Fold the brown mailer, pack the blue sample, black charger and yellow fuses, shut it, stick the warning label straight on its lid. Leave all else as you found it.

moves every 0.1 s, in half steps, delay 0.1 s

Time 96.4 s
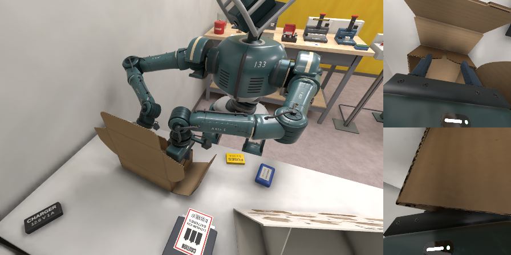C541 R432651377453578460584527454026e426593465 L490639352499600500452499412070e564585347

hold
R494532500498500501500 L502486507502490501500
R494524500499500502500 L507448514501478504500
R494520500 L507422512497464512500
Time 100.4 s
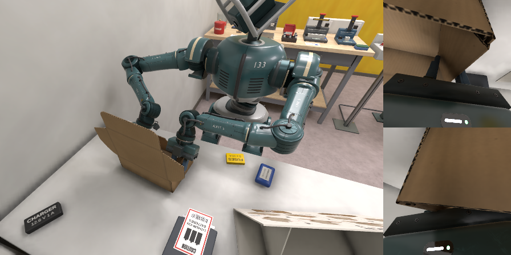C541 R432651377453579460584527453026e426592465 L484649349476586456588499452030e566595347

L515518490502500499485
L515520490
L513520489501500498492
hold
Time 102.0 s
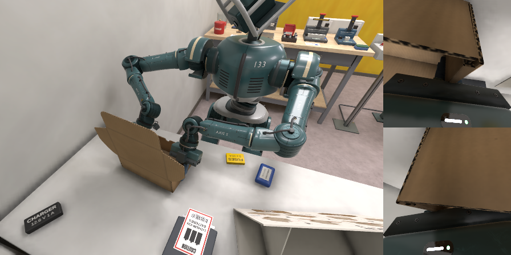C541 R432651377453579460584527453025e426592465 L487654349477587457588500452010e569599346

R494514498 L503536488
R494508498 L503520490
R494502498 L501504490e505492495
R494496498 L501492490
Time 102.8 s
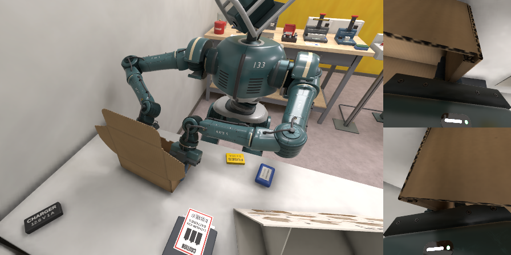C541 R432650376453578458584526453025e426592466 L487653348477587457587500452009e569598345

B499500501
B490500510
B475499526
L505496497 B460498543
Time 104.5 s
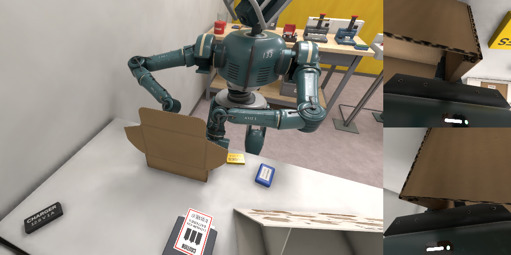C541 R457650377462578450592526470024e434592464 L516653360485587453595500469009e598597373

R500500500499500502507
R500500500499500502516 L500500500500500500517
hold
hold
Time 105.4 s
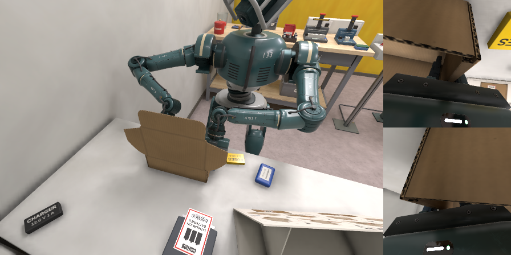C541 R457650377462578450592526470040e434592464 L516653360485587453595500469026e598598373

R503424511501500498500 L507416520
R503416513502500494500 L510402525e503448490
R502426515502500486500 L519410532
R500442525502500478500 L533428546
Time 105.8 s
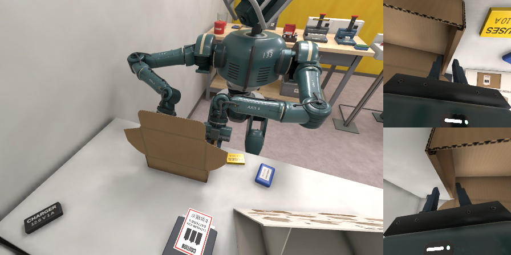C541 R457637379463579450592525471040e433587467 L518638364485587453595500469026e598590372

R495456536501500471500 L543450551
R492470545502500468500 L529474532
R493482544501500471500
R495492526500500484500
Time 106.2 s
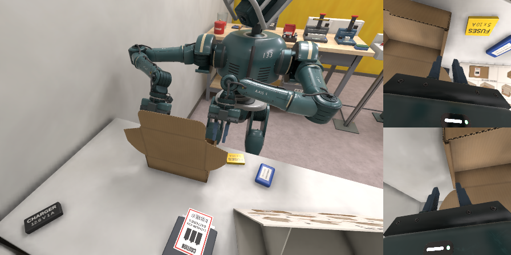C541 R456627387479585452595507471040e432582480 L524626373484587453595500469026e602585370

hold
hold
hold
hold
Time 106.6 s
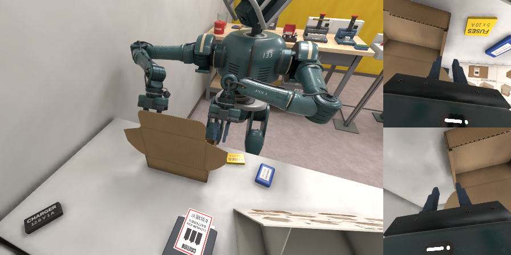C541 R456626390486586452596500471040e433581485 L524626372485587453595500469026e602585370

L536504491505510497540
L573508482512518495540
L593510477514520493540
L591510476514520493540e609504496
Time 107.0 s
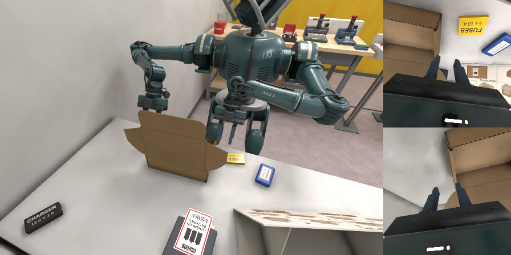C541 R456626390486586452596500471040e433581485 L532627371484589458593499463038e611586369

L589512478515522491535e607500503
L589510478515522491500e603500511
L591510478514520493500e601504518
L591510476512518493500e597500524
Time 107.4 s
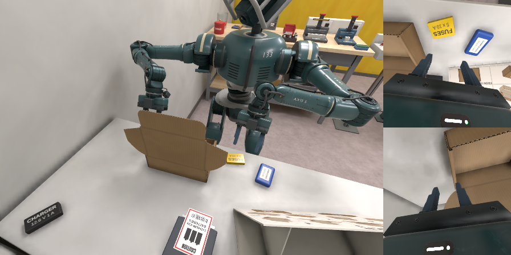C541 R456626390486586452596500471040e433581485 L551630366483594470586499448074e634587369

L589510476510514494500
L582510478505508497500
L553506487502504499500
hold
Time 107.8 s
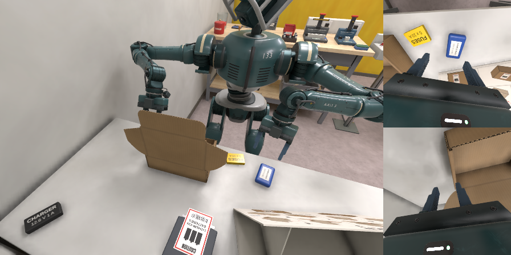C541 R456626390486586452596500471040e433582485 L570632361484596479580500440082e654587375

L500500500
hold
hold
hold
hold
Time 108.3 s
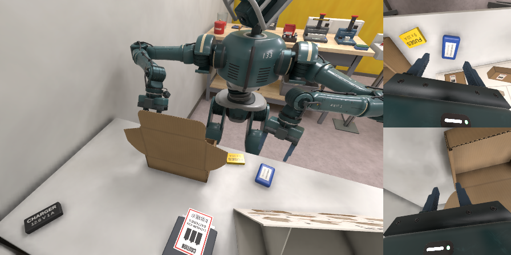C541 R456626390486586452596500471040e433582485 L573632361484597479579500439082e656588377

L499500498
hold
hold
hold
L497538487500488500500
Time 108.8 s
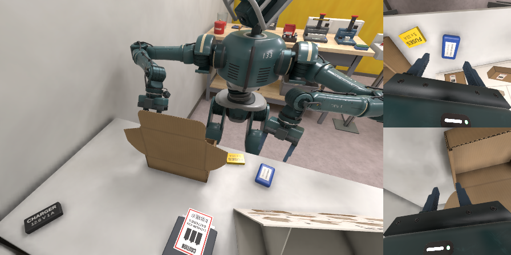C541 R456626390486586452596500471040e433582485 L573632361484597479579500439082e655588376

L493578471500478500500
L492596467500480500500
L491590471500486500500
L493570480
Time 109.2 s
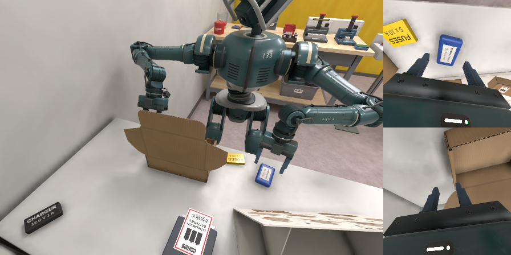C541 R456626390486587452596500471040e433582485 L571647355487597478586500449082e653594376

L495546488e492512500
L497522495e496500499
L499506498e498500499
hold
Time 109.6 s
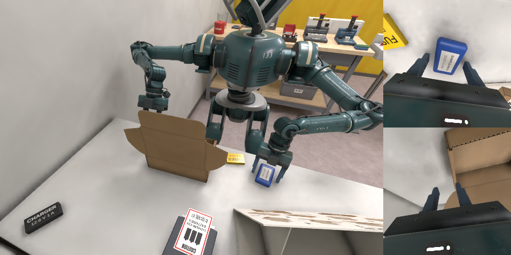C541 R456626390486586452596500471040e433581485 L570656353487597478587500451082e651598376

hold
L500500500500500500460
hold
hold
hold
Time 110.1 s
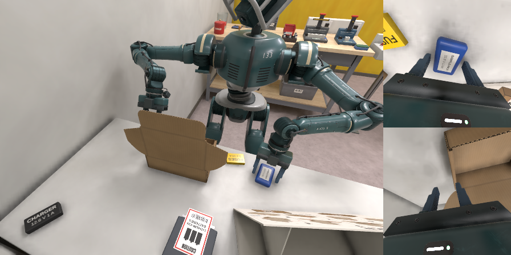C541 R456626390486586452596500471040e433581485 L570656353487597478587500451072e651598376

hold
hold
hold
hold
L501452502
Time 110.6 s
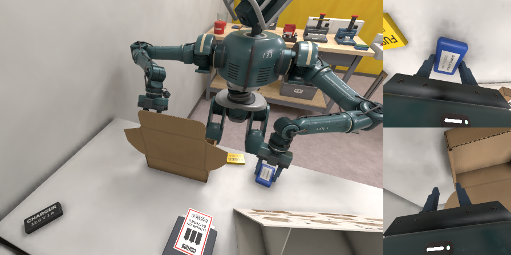C541 R456626390486586452596500471040e433581485 L570656353487597478587500451058e651598376

L500406506
L495384511
L485392517
L451418520500496500500
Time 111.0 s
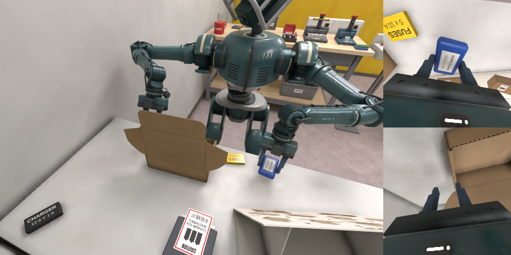C541 R456626390486586452596500471040e433581485 L570641354487597477587500451058e651592375

L417448524500492500500e415474469
L396474526500490500500e390482471
L392490525500490500500e383488480
L392498525500490500500e387496489
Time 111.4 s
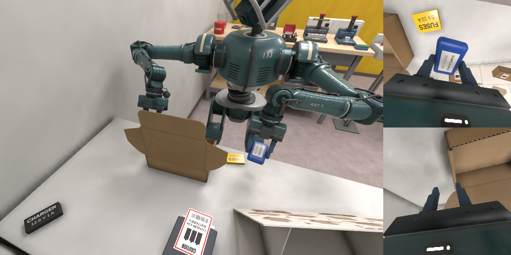C541 R456626390486586452596500471040e433581485 L555628359489597477590500455058e635586369

L390498525499490502500e385496499
L390496525499488502500e386492507
L390496525500488500500
L392496525500490500500
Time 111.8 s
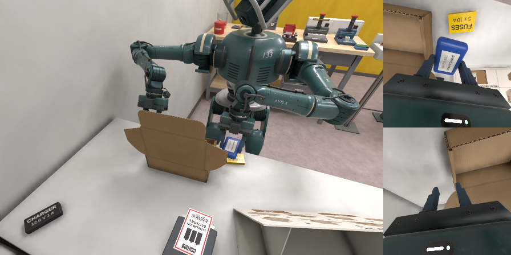C541 R456626390486587452596500471040e433581485 L531628364491597476593500463058e610585369

L392496525499490502500
L390498525
L397498522499498502500
L436498514
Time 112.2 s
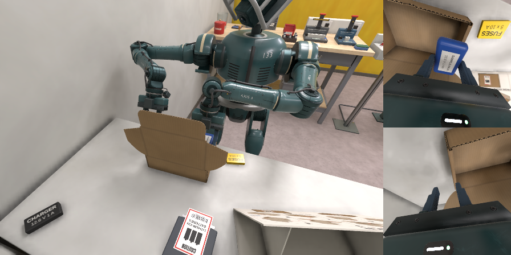C541 R456626390485586452596500471040e433581485 L508628369493597476595500470058e586583376

L478498505
hold
hold
L501542498e502518499
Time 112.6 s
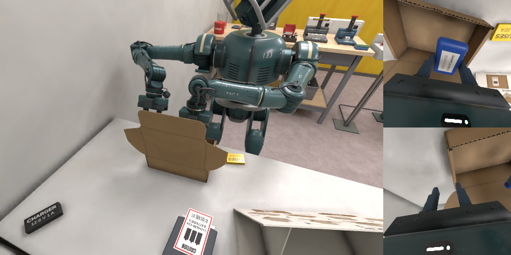C541 R456626390486586452596500471040e433581485 L500628371492597475595500470058e578583381

L501586498e502540501
L501606496e503550503
L501598498e500550506
L500578500e500538506
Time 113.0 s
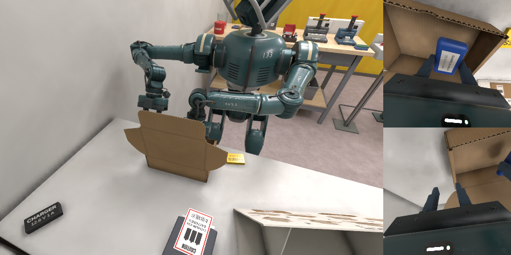C541 R456626390486587452596500471040e433581485 L500642370492597476595500470058e579590381

L499556502
L500528500
L502508501500500500510
hold
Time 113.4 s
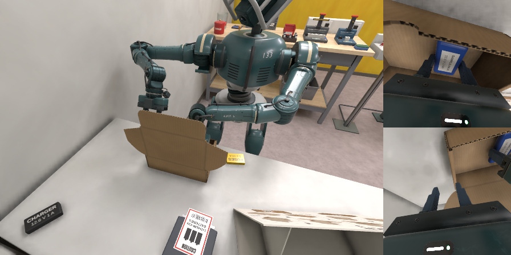C541 R456626390486587452596500471040e433581485 L500655371492597476595500470058e579596382

L500500500
hold
hold
hold
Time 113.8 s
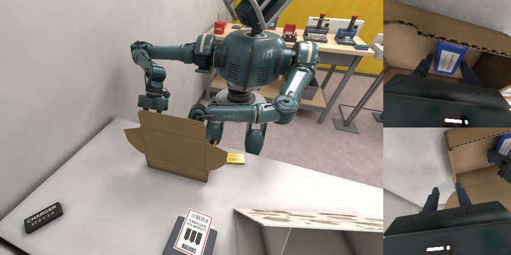C541 R456626390486586452596500471040e433581485 L500655371492597476595500470068e579596382

R464482495500510500534 L501454504
R427464487500520500500 L504406509
R411456485500524500500 L510386509
R413458483500524500500 L523394506498500499500e515446483
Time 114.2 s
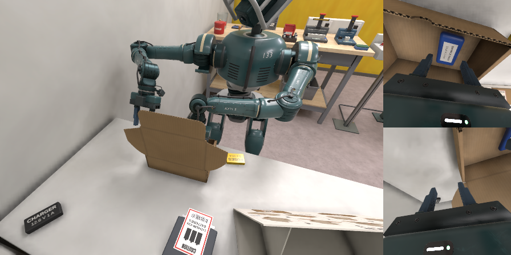C541 R446621388481586453593500462056e433581485 L500642372492597475595500470068e579592381

R415456484500524500500 L552418499494498500500e545454471
R415456484501524502500 L583446493491498502500
R413458483501524502500 L603474486487498503500
R413460483500526500500 L610492482484496504500
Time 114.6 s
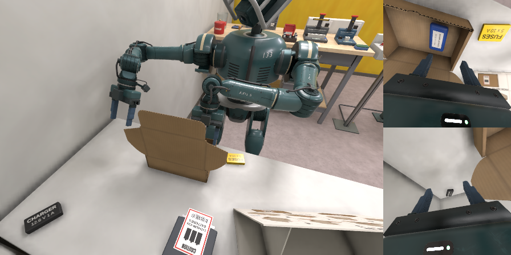C541 R427612385473587458584500446074e433580481 L513627371491595470596500471068e589583375

R412466481500528500500 L610502482484496504500
R409472476499530502500e500492454 L612504482484496504500e609502479
R408482474499534502500 L612506482482496504500e611496488
R408486472499538502500 L612504482485496502500
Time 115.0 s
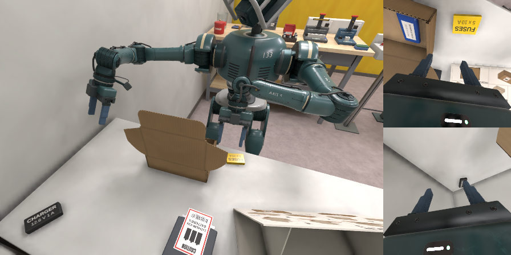C541 R408605380465587465571500430074e432580473 L537626368488590459596501473068e612583368

R409492470499540502500 L614504483489498501500
R415494471499538502500 L606502482494498500500
R447496482499524502500 L567502489
R481498493 L524502496
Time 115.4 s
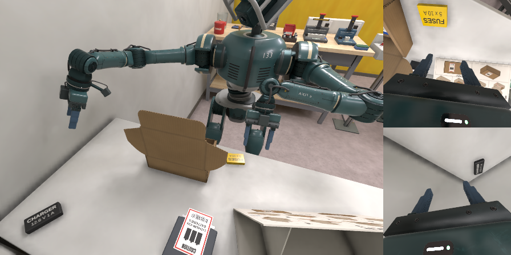C541 R390603374457587476549500413074e434578457 L560626364487587452597500474068e636584369

hold
hold
L500502500500500500500
hold
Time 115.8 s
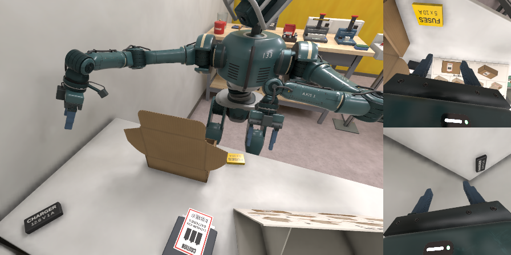C541 R389603374456587476548500412074e435578455 L561627364487587452597500474068e639584370

B504498503
B515493511
R499502498 B529487522
B541482531
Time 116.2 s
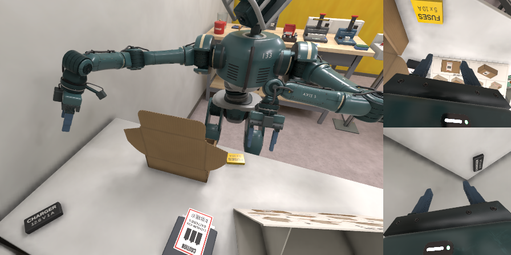C541 R389603367457586475550500414074e433578452 L560626361488586451597500476068e639584369

B548479536
B548479536
B541482531
B529487523
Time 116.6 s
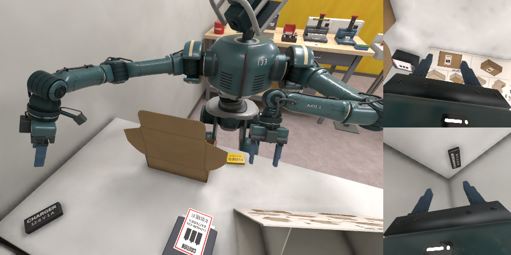C541 R387604331460587471559500419074e424578422 L558627343493587451599500487068e636584360

B515493512
hold
hold
hold
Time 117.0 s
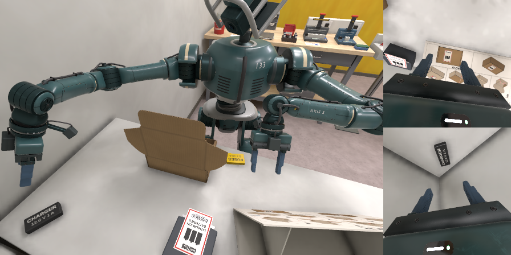C541 R388603320461587470561500421074e420578408 L558627338495587450599500490068e635584356

hold
hold
hold
R500538500
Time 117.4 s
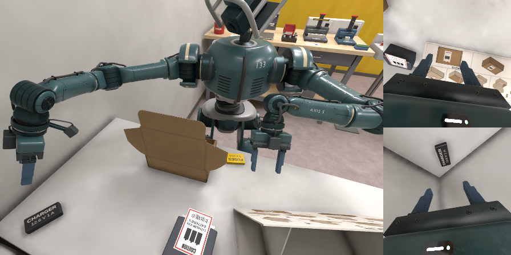C541 R388603321460587469561500421074e420578409 L559627338495587450599500490068e635584356

R502578501
R499596502
R501592502
R501592502
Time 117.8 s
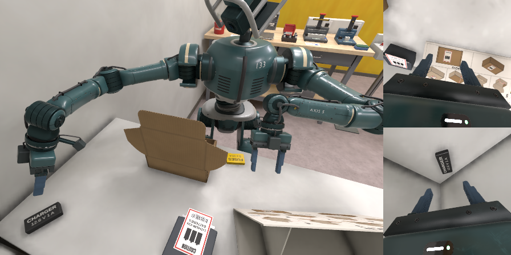C541 R388619321460587469561500421074e419583411 L558627338495587450599500490068e635584356

R501586502
R500554500
R500518500
hold
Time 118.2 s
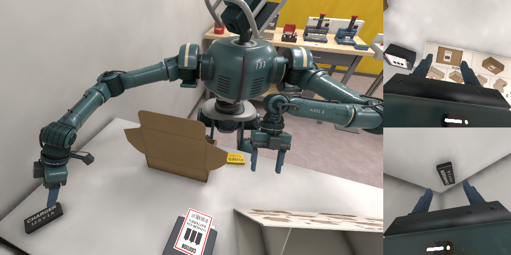C541 R388633321460587469561500421074e419588413 L558627338495587450599500490068e635584356

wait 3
R502498501
R501498502
hold
hold
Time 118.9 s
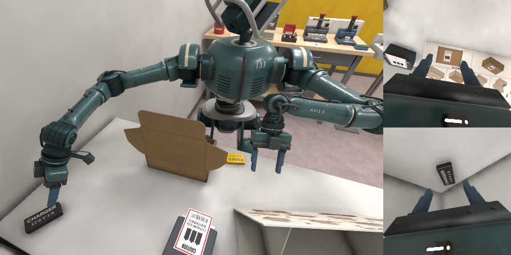C541 R388633322460587469561500421074e419588413 L558627338495587450599500490068e635584356

hold
R483534487
R465568474e515514465
R458586470e522522454
R460578471
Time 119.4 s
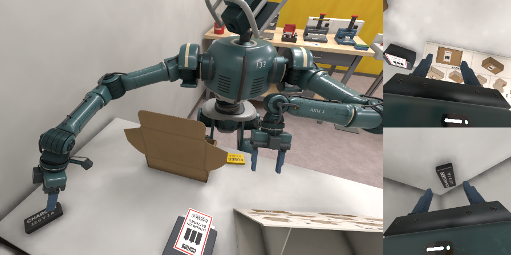C541 R385640319461587470561500421074e420589409 L558627338495587450599500490068e635584356

R471562478
R481542485
R491520494
R496506499
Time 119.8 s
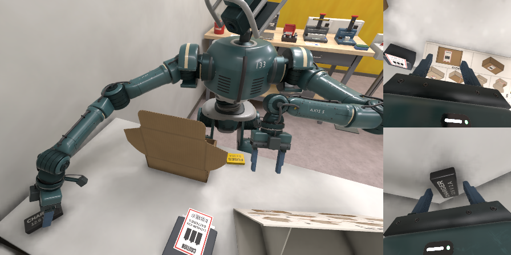C541 R378654314461587470561500421074e426594400 L558627338495587450599500490068e635584356

hold
R500500500
R500500500500500500460
hold
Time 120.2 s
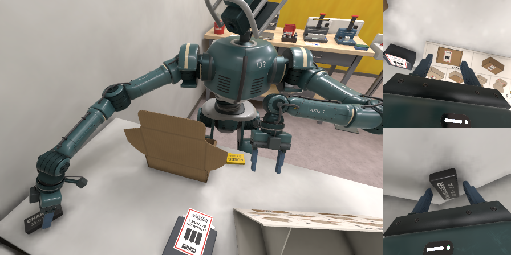C541 R378655314461587469561500421074e426595400 L558627338495587450599500490068e635584356

hold
R500500500
hold
hold
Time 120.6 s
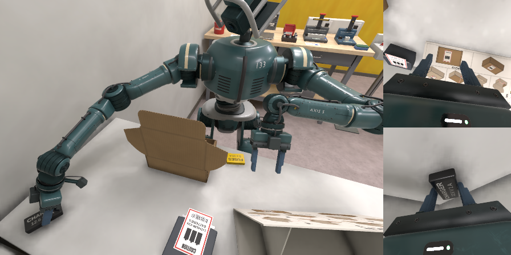C541 R378655314461587469561500421050e426595400 L558627338495587450599500490068e635584356

hold
hold
R502464501
R505428503
R509410506
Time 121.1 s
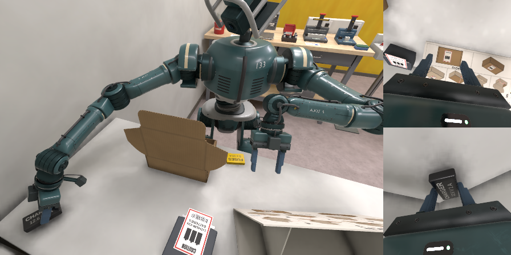C541 R378650314461587469561500421049e426594401 L558627338495587450599500490068e635584356

R514414510
R515416512
R515422512
R511450507
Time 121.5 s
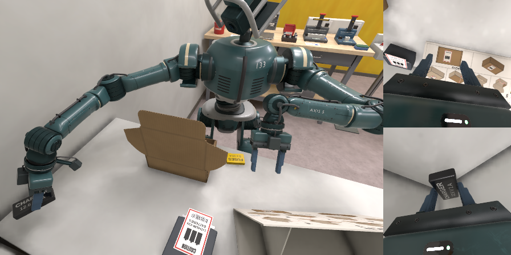C541 R381631317461587469561500421049e422588405 L558627338495587450599500490068e635584356

hold
hold
hold
hold
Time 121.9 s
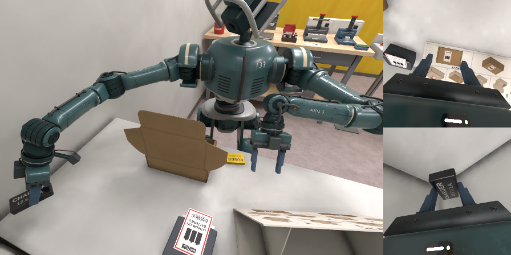C541 R382627317461587469561500421049e421586407 L558627338495587450599500490068e635584356

hold
B496502497
B485507488
B471515477
B460521467
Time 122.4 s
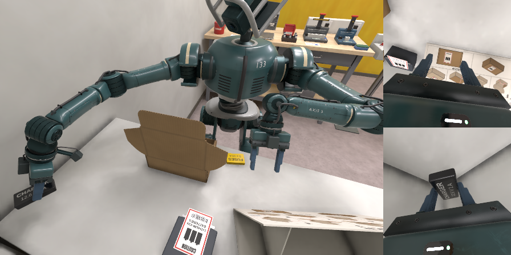C541 R381628324460587471560500420049e422586410 L558627341494587451599500487068e636584357

B454524462
B453524462
R500500500 B459521467
B471516476
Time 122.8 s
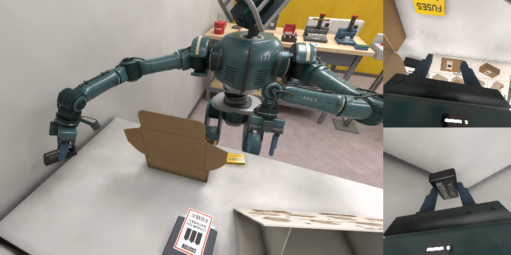C541 R381627362457587475550500414049e431586441 L559627360488587451597500477068e638584366

B486508487
hold
hold
hold
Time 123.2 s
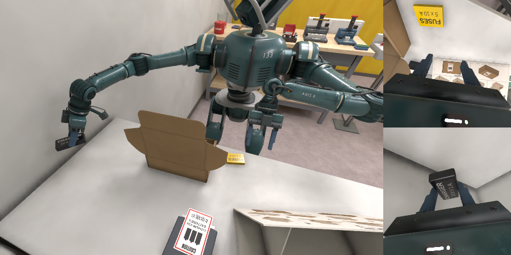C541 R382627373456587476548500412049e436586455 L560627364487587452596500473068e639584370

hold
hold
hold
R543496511500486500500
